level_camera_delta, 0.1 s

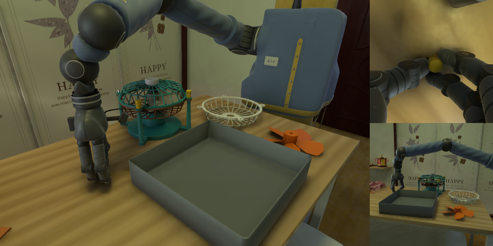R -212 361 476, 4 100 -6, 13 -6 -99, 0, tips 0 -13 176, 15 17 179, -15 3 175. Base. Camera 384, 0 43 90, 100 1 0

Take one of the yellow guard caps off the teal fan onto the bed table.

R499503500500500500502t500498500i500501500m500501500 B500500500
